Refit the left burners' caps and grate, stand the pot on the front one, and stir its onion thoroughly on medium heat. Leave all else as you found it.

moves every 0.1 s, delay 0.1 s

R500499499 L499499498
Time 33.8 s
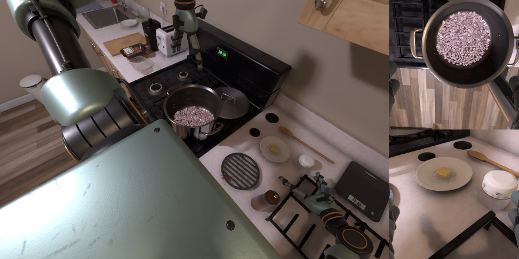C556 R608656292498543590600495504126t500425646i512574647m488574647e546629190 L491574379500600500561500421126t500575645i512426647m488426647e421521341 E552556

E491500
E467501
E434502
E400503
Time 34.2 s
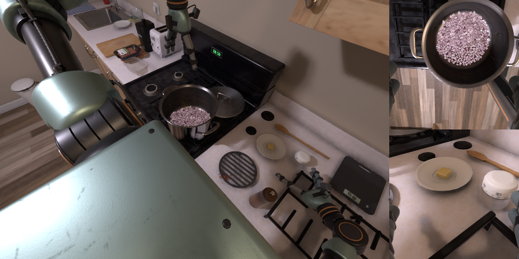C557 R604656299493543590599495511126t500425646i512574647m488574647e548629194 L481574379500600500566500425126t500575645i512426647m488426647e414521336 E548556

R500499498 E374503
E364503
E368503
E388503
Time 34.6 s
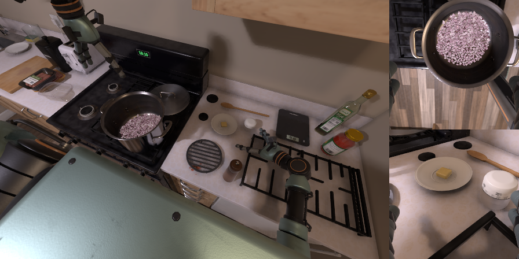C557 R558656342450543575582495557126t500425646i512574647m488574647e560628223 L412574353500600500594500466126t500575645i512426647m488426647e373521284 E520557

E421502
hold
hold
hold
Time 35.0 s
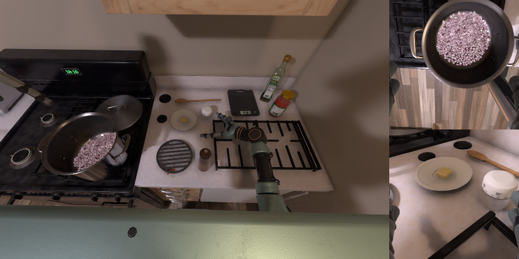C558 R518656356429543555559495581126t500425646i512574647m488574647e559628244 L377573319500600500600500498126t500575645i512426647m488426647e363521241 E501557

hold
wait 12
L502499499
L503501501501501499500
L506504503502502498500
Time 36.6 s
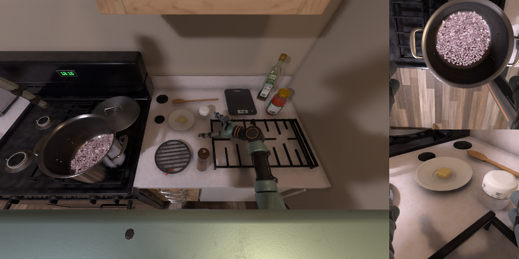C558 R517656356428543554558495581126t500425646i512574647m488574647e559628244 L376574317500600500600500500126t500575645i512426647m488426647e363521239 E500557

L509509507504503497500
L513514511505504495500
L517517514507506493500
L521519516509507492500
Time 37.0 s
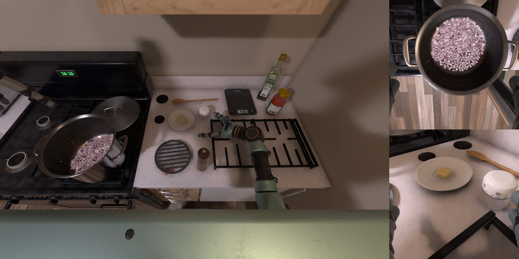C558 R517656356428543554558495581126t500425646i512574647m488574647e559628245 L380578322506600505600494495126t500575645i512426647m488426647e362523241 E500557

L525522519511507491500
L528524521512507490500
L531523522513508488500
L535522523515508487500
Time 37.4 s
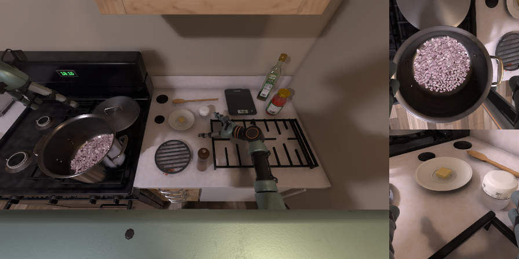C558 R517656356428543554558495581126t500425646i512574647m488574647e559628244 L389587329518597517597484484126t500575645i512426647m488426647e360530242 E500557

L536521523516507486500
L538519522518505485500
L538516521519504485500e497531501
L538512520520503485500e498524499
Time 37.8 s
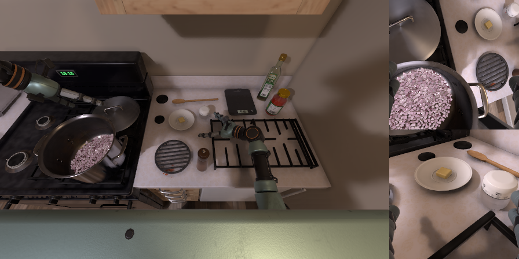C558 R517656356428543554558495581126t500425646i512574647m488574647e559628244 L403596339539586534591471470126t500575645i512426647m488426647e358539243 E500557

L534509518520501485500e499521499
L532504516520498485500e499530497
L527501514520496485500e500530495
L523498512520494486500e501530493
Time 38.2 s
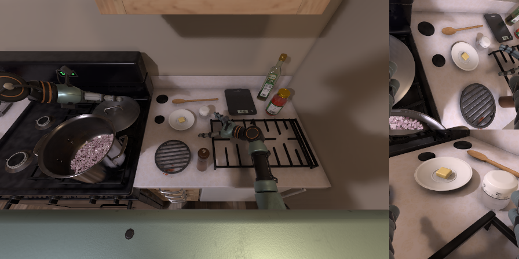C558 R517656356428543554558495581126t500425646i512574647m488574647e559628244 L419599349557560556582462458126t500575645i512426647m488426647e358553242 E500557

L516497509519492487500e501529492
L511495507518491488500e504527489
L506493505518489489500e504526489
L501493502516488490500e504525489
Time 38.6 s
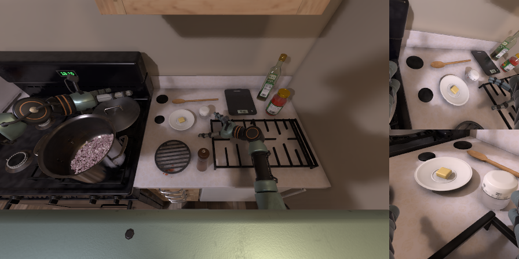C558 R517656356428543554558495581126t500425646i512574647m488574647e559628244 L425598354558532575580458457126t500575645i512426647m488426647e359563238 E500557

L496493500514487491500e504523488
L492494498512486492500
L491494497511487493500
L489495496509487495500
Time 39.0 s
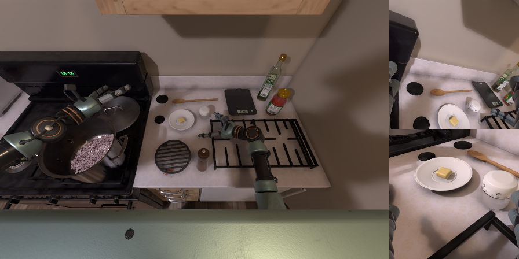C558 R517656356428543554558495581126t500425646i512574647m488574647e559628245 L422595355544509589582456464126t500575645i512426647m488426647e361572233 E500557

L489496495508488496500
L489497494507489496500
L491498494505491497500
L492498494504493498500
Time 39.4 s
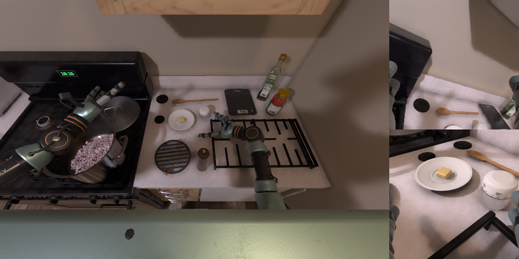C558 R517656356428543554558495581126t500425646i512574647m488574647e559628245 L418594354531499595584454472126t500575645i512426647m488426647e363576230 E500557

L494498495503495499500
L496498497502497499500
hold
L501499499500499500500
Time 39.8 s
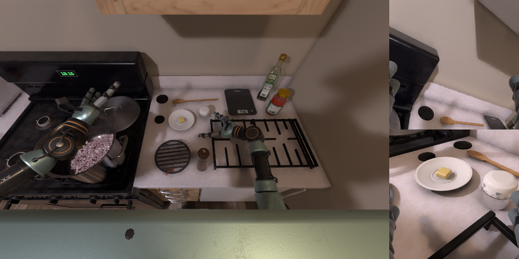C558 R517656356428543554558495581126t500425646i512574647m488574647e559628245 L415593353524494597585453476126t500575645i512426647m488426647e364578228 E500557

hold
hold
R507495500499501500500 L499496499500499496500t500497500i500503500m500503500
R514490503498502500500 L497493499501498491500t500488500i500512500m500512500
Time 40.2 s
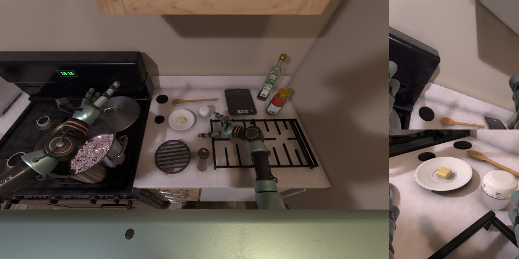C558 R517656356428543554558495581126t500425646i512574647m488574647e559628245 L415593353523494597585453477126t500575645i512426647m488426647e364579228 E500557

R527482506495504500500 L494489501502495484500t500488500i500512500m500512500
R540475507492506500500 L492485502502493478500t500490500i500511500m500511500
R551468508488509500500 L490483502502492473500t500493500i500511500m500511500
R556465508485512500500 L490484501502492471500t500494500i500511500m500511500
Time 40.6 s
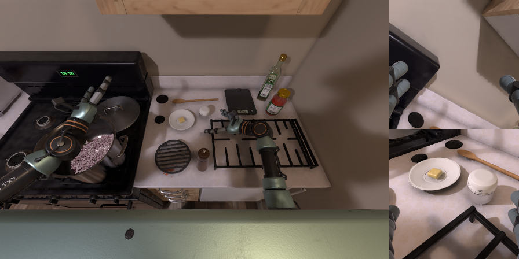C558 R527649358431547555562500578126t500425646i512574647m488574647e568627247 L412590354515488598575437481106t500562646i512439647m488439647e367584227 E500557

R558465507483514499500 L488487501503492470500t500495500i500511500m500511500
R559465506482517499500 L487488502503493470500t500494499i500511498m500511498
R559467505481520500500 L487491502503493470500t500493499i500511493m500511493
R560468504480523500500 L488493501503493469500t500492499i500511490m500511490
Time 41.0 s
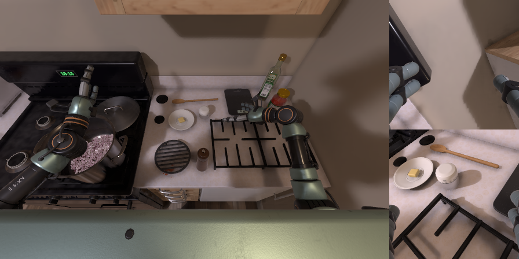C558 R550636361442560555576516563126t500425646i512574647m488574647e587621252 L406584355498482598545412485085t500555646i512453646m488453646e371593226 E500557

R559471502481524500500 L489495501503493470500t500491498i500505493m500505493
R561471501482526500500 L489497501504494469500t500491495i500502496m500502496
R559473500484528501500 L489499502504494470500t500491492
R558473499485529501500 L490501502503494470500t500495499i500503499m500503499
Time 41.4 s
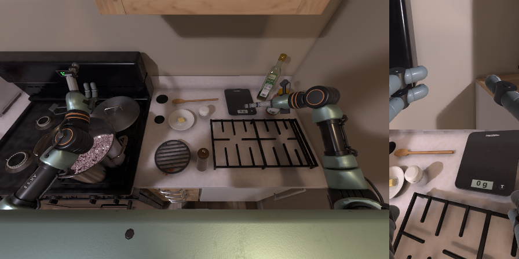C558 R578623363463576553593530523126t500425646i512574647m488574647e608605258 L400582356479483596499402483062t500542642i512463637m488463637e382606228 E500557

R556474497486529502500 L491503503503495470500t500494505i500506499m500506499
R556474496487530502500 L493505503504495469500t500500499i500499500m500499500
R551476494490528502500 L495507504504495470500t500498496i500499500m500499500
R546477493491526502500 L496508505503496469500t500495495i500502500m500502500
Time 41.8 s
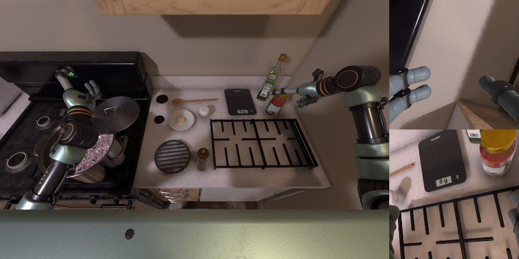C558 R601613362481585549592533478126t500425646i512574647m488574647e618594261 L397584358466491594459412477054t500537641i512466636m488466636e391614232 E500557

R535482493494520502500 L498510506503496469500t500500496i500498500m500498500
R521489495496513501500 L500511506503496469500t500502497
R509494497 L502513508503496469500
R502497498500502500500 L504513509502496469500
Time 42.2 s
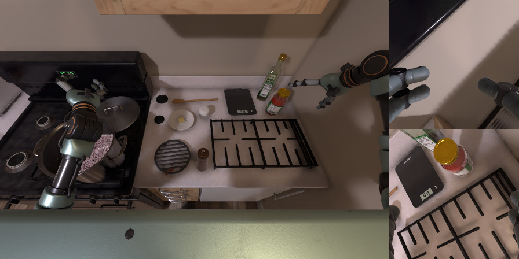C558 R614607360491589545583532454126t500425646i512574647m488574647e621589261 L396589360460501592430434471054t500536636i512465636m488465636e398618236 E500557

L507514510502496469500
R500499498500500500500 L510515511502496469500
L512516512501496469500
R499499499 L514516512500496470500
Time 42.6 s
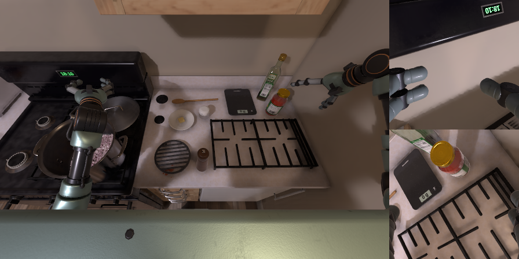C558 R615606359491589545582532452126t500425646i512574647m488574647e621588261 L399595365459517590411472465057t500537635i512463636m488464636e408623244 E500557

L517516513500496469500
L519516514499495469500
L521516515498495470500
L525517516497495469500
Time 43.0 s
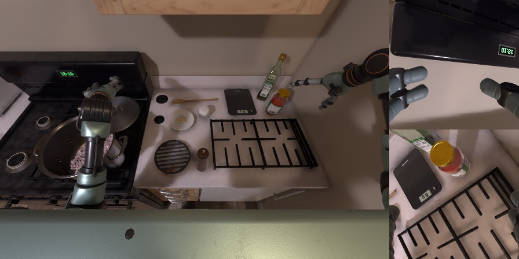C558 R614607360491589545582532452126t500425646i512574647m488574647e621588261 L406602371464534587410511459057t500537635i512463636m488463636e418624252 E500557

L527517516496495470500
L530518517495494469500
L531518517494494470500
L533519517492493470500
